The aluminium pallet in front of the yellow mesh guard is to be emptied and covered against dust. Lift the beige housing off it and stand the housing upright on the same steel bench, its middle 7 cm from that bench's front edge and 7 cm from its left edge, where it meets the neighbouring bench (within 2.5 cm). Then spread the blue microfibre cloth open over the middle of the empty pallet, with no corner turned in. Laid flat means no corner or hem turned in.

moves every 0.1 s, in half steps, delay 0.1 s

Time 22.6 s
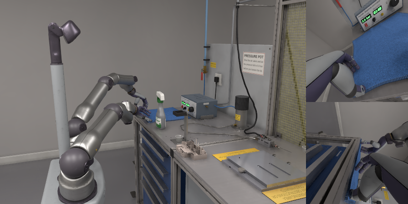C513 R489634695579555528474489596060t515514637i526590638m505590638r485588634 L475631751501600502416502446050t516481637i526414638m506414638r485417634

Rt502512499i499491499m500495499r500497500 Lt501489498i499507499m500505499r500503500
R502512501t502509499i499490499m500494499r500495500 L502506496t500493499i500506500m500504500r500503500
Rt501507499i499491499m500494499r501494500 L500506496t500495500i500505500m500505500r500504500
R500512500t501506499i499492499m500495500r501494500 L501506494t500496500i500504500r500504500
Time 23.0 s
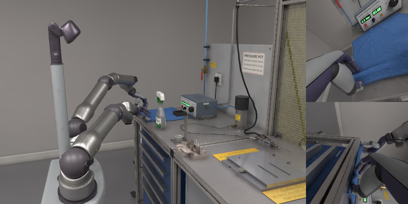C513 R490634695579555528474488596039t516529636i525583638m506584637r485583634 L475632750501600502416502446030t518468634i525423637m506420637r486421634

R502514501t501505499i499492499m500495500r500495500 Lt500496499i500504499m500504500r500504500
Rt501505499i499492499m500496500r500496500 L502508496t499495499i500505499m500504500r500504500
Rm500496500r500497500 L501508494r500503500
R501514498t501503500i499493500m500497500r500497500
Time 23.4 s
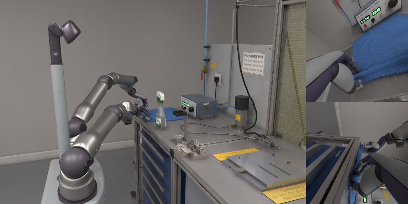C513 R490634696579555528474488596025t517536634i525577637m506577637r486576634 L476632749502600502416502446018t518462634i524428636m506426636r486427634

R502514501t501503500m500497500r500497500 L500506496t500498500i500503500m500502501r500502500
Rt500503500i499494499r500497500 L500508496t500498500r500502500
Rt500504500i499494499m500497500r500496500 L501508494t500498500m500502501r500503500
R503516499i500494499m500497500 Lt500497500i500502500m500502500r500503500
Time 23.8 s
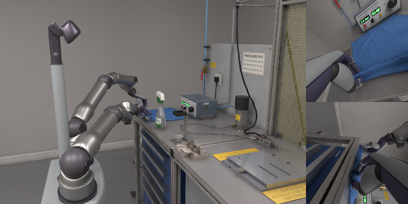C513 R490634696579555528474488596018t517539634i524573637m506574637r486572634 L476632748502600502416502446012t518460634i524432636m505429636r486429634

Rt500503499i499494499m500497500r500497500 L501508494i500503500r500503500
R500514500t500503499i500494499m500497500r500498500 Lt499497500
R502516501r500498500 L501508494i500503500m500501501r500502500
Rt500502500m500498500r500498500 Lt499497500m500502501r500502500
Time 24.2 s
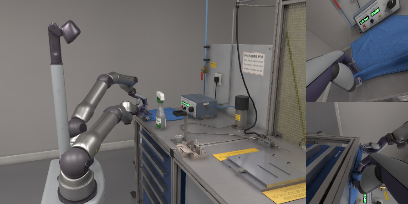C513 R490634697579555528474488596011t517542634i524569637m505570637r487569634 L476632748502600502416502446007t518457634i524434636m505431636r487432634

Ri500496500r500498500 L502508496i500502500r500502500
Rt500502500i500496500m500498500 Lt500497499i500503499m500502500r500502500
Rt500502500i500495500r500498500 Lt500496499m500502500r500502500
Rt500503500i500495499m500498500r500498500 Li500504499r500502500
Ri500495499m500498500r500498500 L499508497
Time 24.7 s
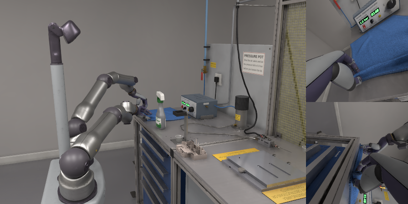C513 R490634697579555528474488596005t517545634i524567637m506567637r487565634 L476632747502600502416502446004t518456634i524435636m506435636r487436634

Rt501503499i500494498m500497499r500498500
Rt501504499r500498500 Lt500496499r500501500
Rr500498500 Lm500501500
Rm500498500
Li500504499
R497506497i499494499 L497498497
R490488498497502501500 L491482492
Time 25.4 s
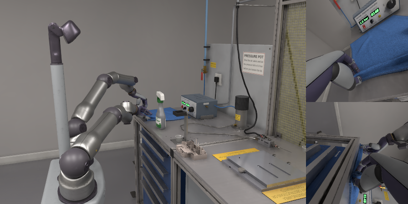C513 R490634697579555528475488596004t517546634i524566637m506565637r487563634 L476632747501600502416502446004t518455634i524435637m505435636r487437634

R482460497t500504499m500498499r500499500 L483460488t500495498m500502500r500501500
R472428494500502500500i500494498m500497499 L479436484501502498500i500505499
R468414493t500505498r500499500 L474424480502502496500
R464414489501502503500r500499500 L468422478502500496500
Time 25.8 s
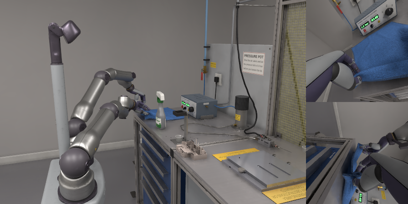C513 R486624696579556527476488596003t517545635i524565637m506565637r487562634 L472622744502600502416503446003t518455634i524436637m506436636r487438634

R463410484 L465420476504500495500
R463408480501502503500 L462418473504500495500m500502500
R460410476500502504500 L458418471505500493500r500501500
R459408474502502505500 L456418470505500493500
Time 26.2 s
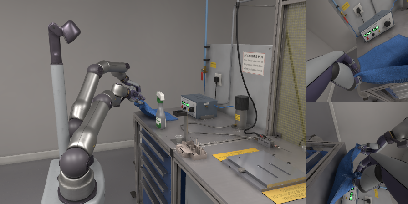C513 R477602692578558526477487597003t517545634i524564637m506565637r487561634 L463602737507600506416509447003t518456634i524436637m506436637r487438634

R458406471502500505500 L455416468506500492500t500494498
R461408468501500507500 L455420468506502492500i500505498
R459406463503500508500 L453418462506502492500
R462410457505500509500 L457420458503502493500
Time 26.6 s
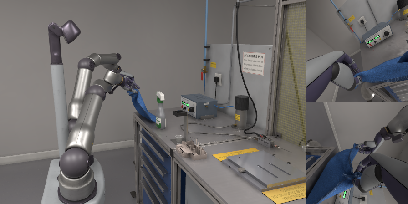C513 R467582685575561527478484596003t517545634i524564637m506565637r487561634 L454584730513599511416517448003t518456634i524436637m505436637r487439634

R469414445503504508500 L465422446501504494500
R478424434501510507500 L474430434499504497500
R488436423499514506500 L488442421498506499500
R501450411498518506500 L500454409497506501500
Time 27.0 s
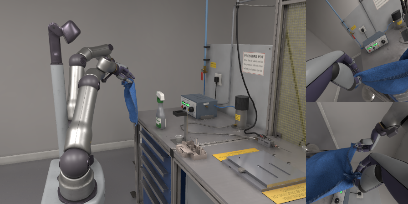C513 R463566673573564525483481597003t517545634i524564637m506565637r487561634 L448570718516598511416520450003t518455634i524436637m506436637r487439634

R511464404497518507500 L510468402495506502500
R518476399496516509500 L518476397497506503500
R523486401497514512500 L524486399497506503500
R527488398498512514500 L527488396
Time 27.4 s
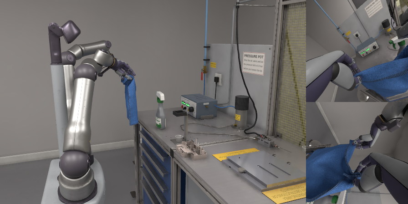C513 R465559652572568515496483598003t517545634i524564637m506565637r487561634 L451563696515599508413517453003t518455634i524436637m506436637r487439634

R528488399497510516500 L527490396498504499500
R528488399497508516500 L527490396498506499500
R529490397500508515500 L528490395498506499500
R528490399500508515500 L527490396498506499500
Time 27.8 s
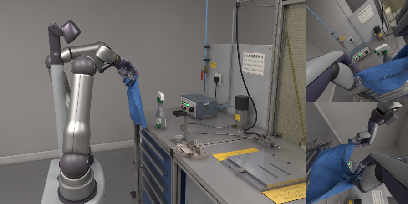C513 R472557626563577509506483598003t517545634i524564637m506564637r487561634 L458561671515599507411516457003t518455634i524436637m505436637r487439634

R531490398500506515500 L527490396500506500500
R534490401499506513500 L531492398500506500500
R535490400500508511500 L536492398498506499500
R537490400500508511500 L536490398498506499500
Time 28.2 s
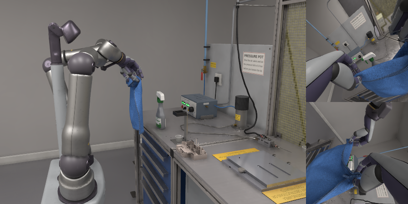C513 R479555604556583507513483598003t517545634i524564637m506564637r487561634 L465559649515599507410517460003t518455634i524436637m506436637r487439634

R539490399500508509500 L537490398497508501500
R539490404501508507500 L540492402497508501500
R542490403501508507500 L543492401498508499500
R543492405499508506500 L542494403498508499500
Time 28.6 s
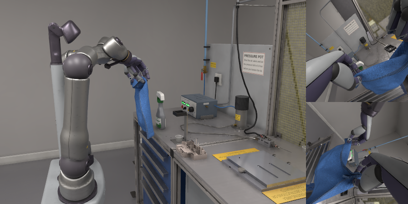C513 R487553585551586505518483597003t516545634i524564637m506564637r487561634 L472557630515599506408517464003t518455634i524436637m506436637r487439634

R544492403498508504500 L542494403497508501500
R544492403499508502500 L544492403497510501500
R544490403501508503500 L544492403498510499500
R544490403500510504500 L544494403500508500500
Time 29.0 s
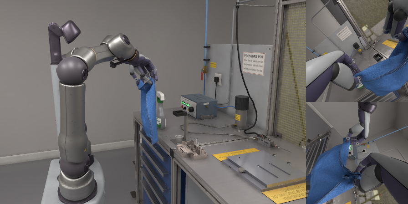C513 R498551561549587503525483595003t516545634i524564637m506564637r487561634 L483555606516599504406516471003t518455634i524436637m506436637r487439634

R545490402498510504500 L544494403500508500500
R546492404499508502500 L545492406498510499500
R543492405499508502500 L543492405498510499500
R544490403499508502500 L544494403500508500500
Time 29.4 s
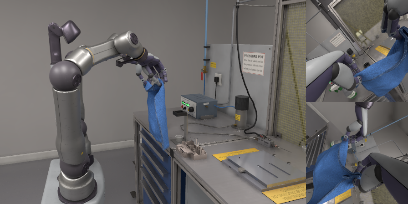C513 R508549540547589500531484594003t516545634i524564637m505564637r487561634 L493554585516599503404516477002t518455634i524436637m506436637r487439634

R542492409499508502500 L542494409500506500500
R538492416500508500500 L540494417498506499500
R531494433500506500500 L531494433498506499500
R522496453499506502500 L522496453498506499500
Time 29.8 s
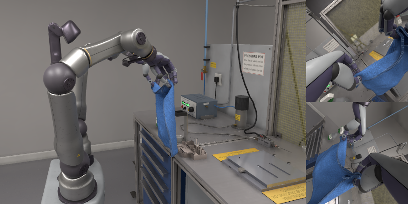C513 R516548523546589498535483592003t516544634i524564637m506564637r487561634 L501553568516599503403516481002t518455634i524436637m506436637r487439634

R512498472 L512498472498506499500
R505498489500502500500 L505500489
hold
L499500502501500498500
